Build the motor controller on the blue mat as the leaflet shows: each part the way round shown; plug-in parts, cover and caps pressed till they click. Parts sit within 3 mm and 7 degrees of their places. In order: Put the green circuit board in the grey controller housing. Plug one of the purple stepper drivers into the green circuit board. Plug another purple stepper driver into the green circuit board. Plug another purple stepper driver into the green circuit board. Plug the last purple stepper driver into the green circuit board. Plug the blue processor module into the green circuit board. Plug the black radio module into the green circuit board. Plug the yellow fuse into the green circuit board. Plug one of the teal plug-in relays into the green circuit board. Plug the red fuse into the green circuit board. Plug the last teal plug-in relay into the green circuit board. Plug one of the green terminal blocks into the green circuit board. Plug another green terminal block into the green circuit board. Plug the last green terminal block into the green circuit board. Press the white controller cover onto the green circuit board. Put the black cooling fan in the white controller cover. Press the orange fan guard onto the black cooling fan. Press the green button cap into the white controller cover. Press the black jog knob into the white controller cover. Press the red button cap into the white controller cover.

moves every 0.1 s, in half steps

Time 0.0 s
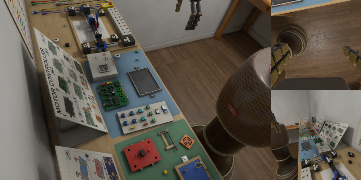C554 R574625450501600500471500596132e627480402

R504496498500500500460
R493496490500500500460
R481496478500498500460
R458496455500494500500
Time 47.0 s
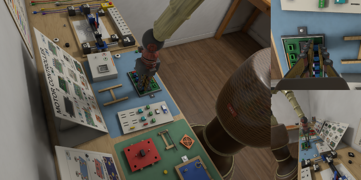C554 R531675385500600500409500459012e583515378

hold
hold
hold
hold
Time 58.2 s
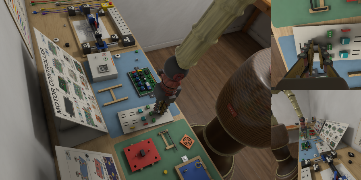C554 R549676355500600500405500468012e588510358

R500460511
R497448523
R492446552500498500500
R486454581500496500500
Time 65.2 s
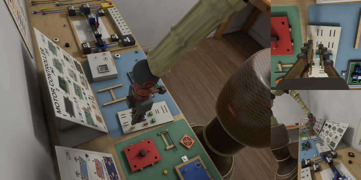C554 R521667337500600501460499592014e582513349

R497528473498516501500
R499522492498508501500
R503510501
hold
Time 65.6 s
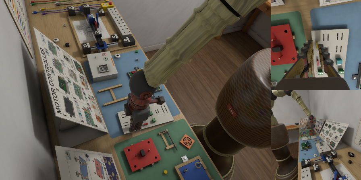C554 R521673333500600500468500595014e580518346

hold
R501498502
R501500502
R499506503
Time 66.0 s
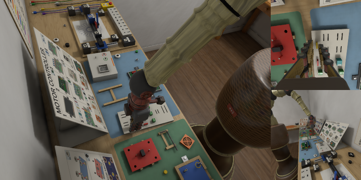C554 R520673334500600500467500595014e580518346

R500512504500498500500
R502516504
R501514502500500500486
R501508502
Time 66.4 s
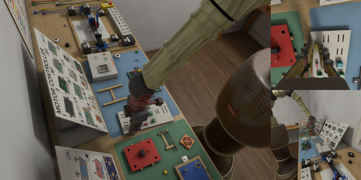C554 R520676334500600500467500594014e579520346

hold
R503498501
R503498501
hold
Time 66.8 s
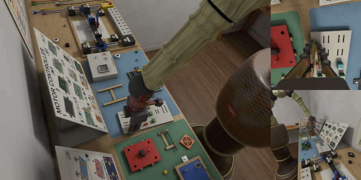C554 R520677334500600500467500594005e578521346

hold
hold
hold
hold
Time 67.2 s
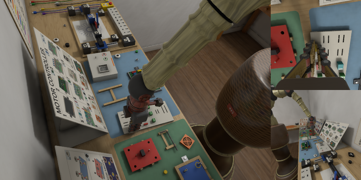C554 R520677334500600500467500594004e578521346

R503490501
R503478503
R502460510
R503446525500498500500
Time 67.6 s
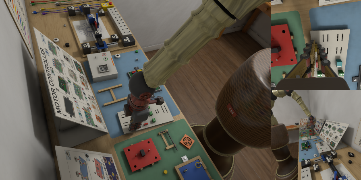C554 R520673334500600500467500594004e580518347

R505444555
R509454584500498500500
R511470603500498500500
R512484609500498500500
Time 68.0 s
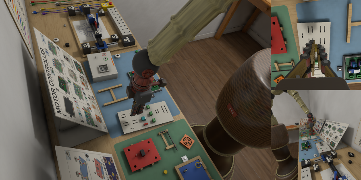C554 R522664349500600500465500594004e584510356

R512492611500496500500
R512496609
R512496609503498501500
R513496608503498501500
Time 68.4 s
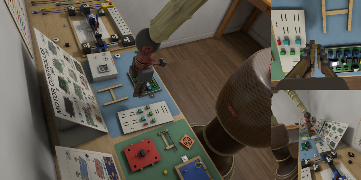C554 R524664372500600499464501593004e585509369

R513496608502496499500
R513496608502496499500
R513498606
R512500604503498501500
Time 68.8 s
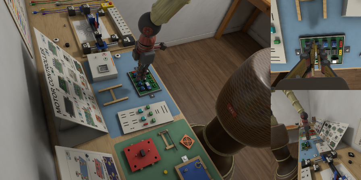C554 R526664394500600499461501592004e586509382

R511508598
R511514587503498501500
R510526566
R506532543
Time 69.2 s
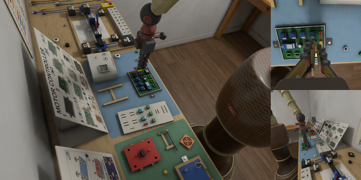C554 R528667412500600499460501592004e586513393

R505532520
R504524505
R504510498
R502500499
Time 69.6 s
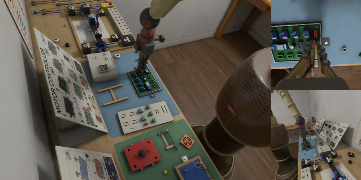C554 R529673415500600500460500592004e584517395

R502496499500498500500
R502496499
R502496499500500500500
hold
R502498499
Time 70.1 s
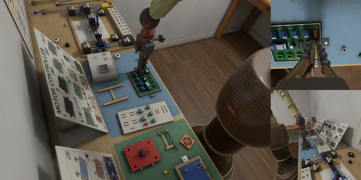C554 R529673415500600500460500592004e584517395

R502502499
R502504499
R502502499
R502504499
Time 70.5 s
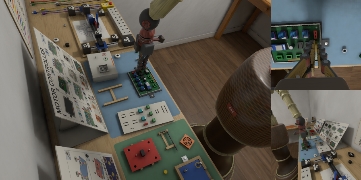C554 R528674415500600500460500592004e584518395

R504508498
R505512498
R506518499
R508522499
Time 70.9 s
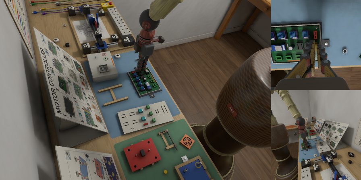C554 R528675415500600500460500591004e583519396

R510524498
R509520496
hold
R507516497
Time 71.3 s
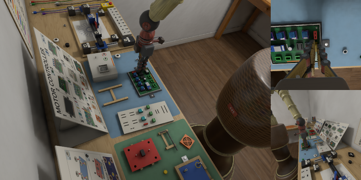C554 R528676415500600500460500591004e583520396

R505510498
R504504498
R504500498
hold
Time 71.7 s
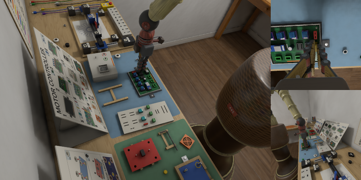C554 R528676415500600500460500592004e583519396

hold
R504498498500500500510
R504498498500500500503
hold
hold
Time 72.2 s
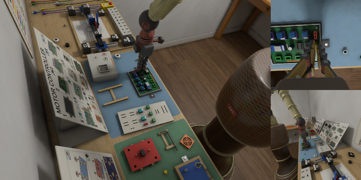C554 R528676415500600500460500591004e583519396

hold
hold
hold
R503478497500504500519
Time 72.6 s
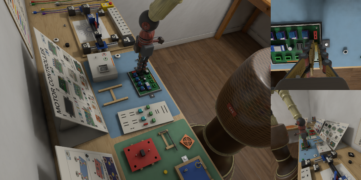C554 R528676415500600500460500592008e583519396

R504460485500510500500
R504448454501528502500
R507452422500546500500
R510468399500562500500
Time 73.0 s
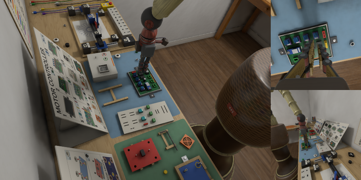C554 R529667405500600500483500598012e586512390

R508484391499570498500
R508494391497576499500
R507496394497578499500
R510498395498578501500
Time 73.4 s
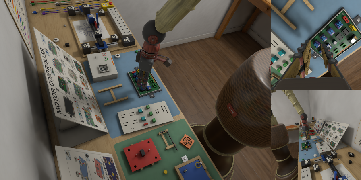C554 R530666382500600501536499593027e587508377

R510496395498578501500
R507496394498578501500
R509498393497576499500
R509500397497570499500
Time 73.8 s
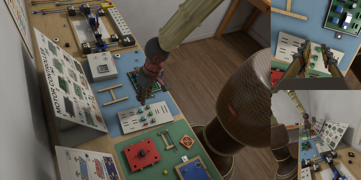C554 R531666361500600501579499562027e587508364

R509502404497560499500
R506510421498546501500
R506518440498534501500
R505522467498520501500
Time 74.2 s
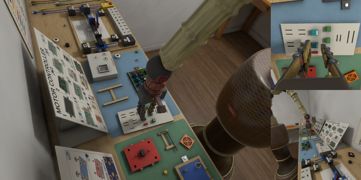C554 R532669345500600501594500535027e586509353

R503520488498510501500
R502512499
hold
hold
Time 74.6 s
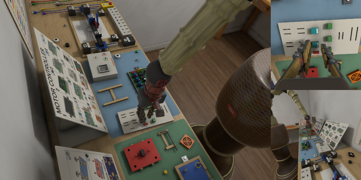C554 R532672345500600500595500533027e585512352

hold
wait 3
R499498503
hold
hold
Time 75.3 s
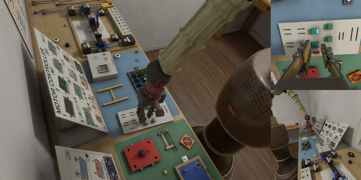C554 R532672345500600500595500533027e585512352

R503496501
hold
R501500502
R500510504500498500500
R500516504
R502518504
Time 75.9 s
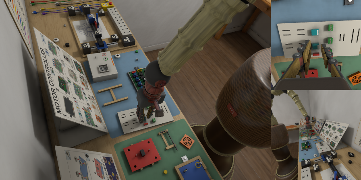C554 R532674345500600500594500534027e584514353

R501514502500500500483
hold
hold
R503496501
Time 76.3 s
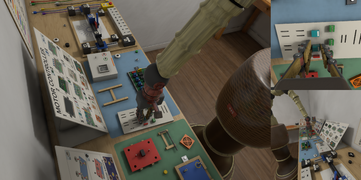C554 R532676345500600500594500534022e583515353

hold
hold
hold
hold
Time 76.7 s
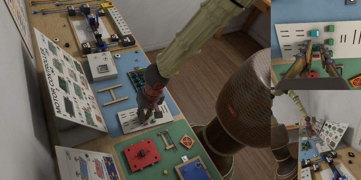C554 R532676345500600500594500534018e583515353

hold
R500488500
R501476502
R501456513
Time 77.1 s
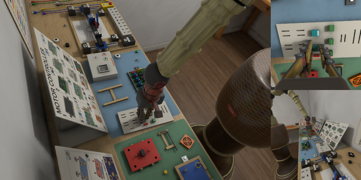C554 R532674345500600500594500534018e584514353

R503444531500498500500
R500444564
R499456595499498498500
R498474613499496498500
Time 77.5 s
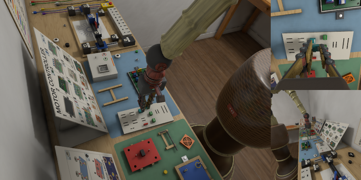C554 R532664357500600500594500535018e588506360

R496486618
R496496618502496499500
R497498615503496501500
R499498615503496501500
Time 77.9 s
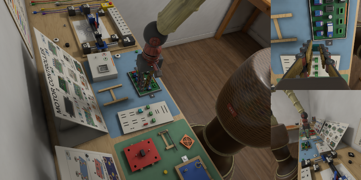C554 R531663381501600499593500537018e588506375

R498498613503496501500
R498504608503496501500
R498514597503496501500
R499526575
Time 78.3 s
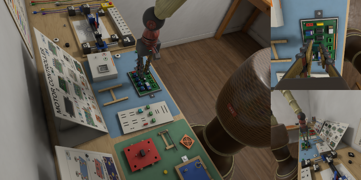C554 R530664403500600499592500540018e588509388

R501534552502498499500
R503534527
R502526510
R502512499
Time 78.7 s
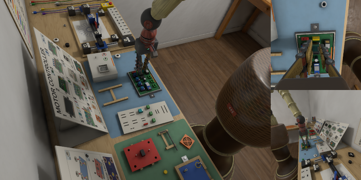C554 R530672411501600500591500541018e585515392

hold
hold
hold
R502498499
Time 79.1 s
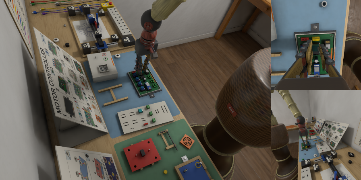C554 R530672411500600500591500541018e585516392

hold
hold
R503496497
R503496497
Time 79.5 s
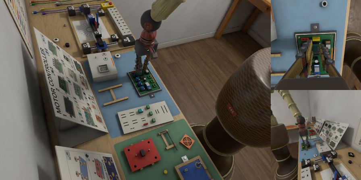C554 R530672410500600500591500541018e585516392

hold
hold
R502500499
R501502497500502500500
R501502497
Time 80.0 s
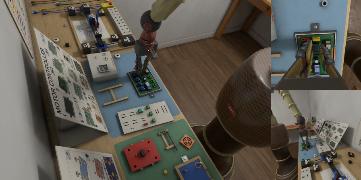C554 R530673410501600500592500540018e584516392

R501502497
R504506498
R504510498
R505514498
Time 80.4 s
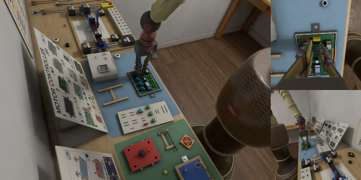C554 R529673410500600500592500540018e584517392

R507520497
R509526496
R509532496
R509534496
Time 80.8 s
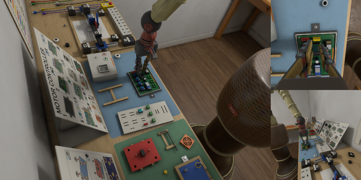C554 R530673410499600500592501540018e584517393

R509532496
R507528497
R507522497
R505516498
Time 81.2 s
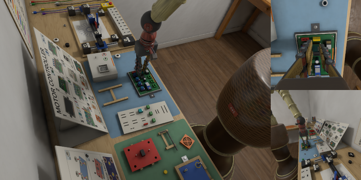C554 R530673410500600500592500540018e584517393

R504512498
hold
hold
R504506498
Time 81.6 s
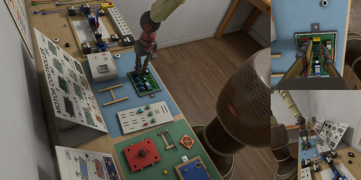C554 R529673410501600500592499540018e584517392

R504500498
R504496498
R504490498
hold
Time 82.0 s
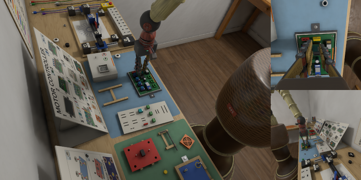C554 R529673410501600500592499540018e584516392

hold
hold
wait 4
R504494498
hold
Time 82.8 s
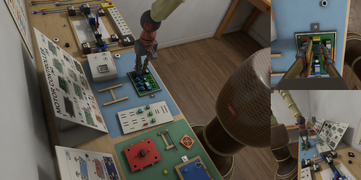C554 R530672410501600500592500540018e585516392

hold
hold
hold
R502500499
R502502499
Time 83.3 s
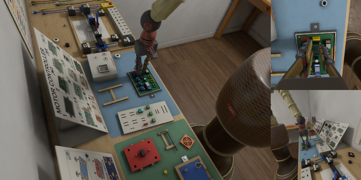C554 R530673410501600500592499540018e585516392

R502504499
R504502498
R504504498
R504508498
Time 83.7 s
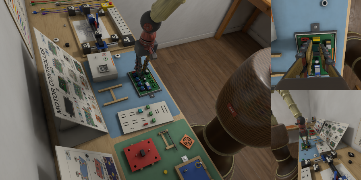C554 R530673410500600500592500540018e584516392

R505514498
R508518499
R510524498
R510530498
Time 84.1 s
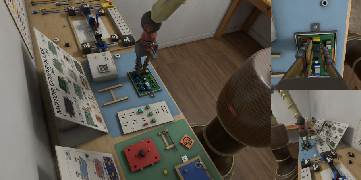C554 R530674410500600500592500540018e584517393

hold
hold
R507520497
R505514498
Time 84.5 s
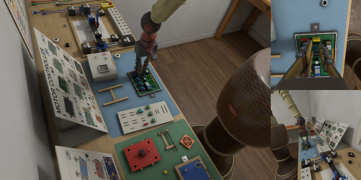C554 R530674410500600500592500540018e584518393

R505510498
R504506498
R504504498
hold
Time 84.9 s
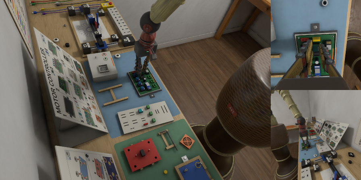C554 R530674410501600500592499540018e584517393

hold
R505510498
R507516497
R510522498
R512526497
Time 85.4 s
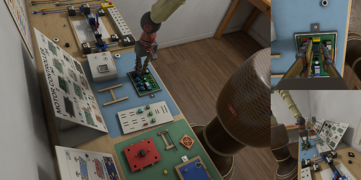C554 R530674410500600500592500540018e584518393

R512532497
R514538496
R514542496
R514542496
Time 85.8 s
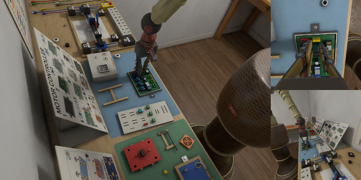C554 R530675410499600500592500540018e583518393

R515542495
R514540496
R512530497
R509520496
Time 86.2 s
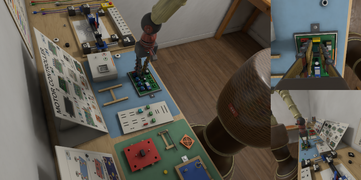C554 R530675410499600500592500540018e583519393

R505508498
R504500498
R504498498
hold
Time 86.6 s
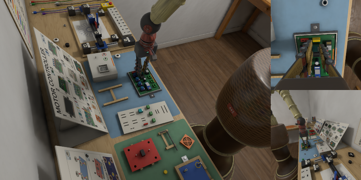C554 R530675410500600500592500540018e584518393

hold
R504498498500500500510
R504498498500500500506
hold
hold
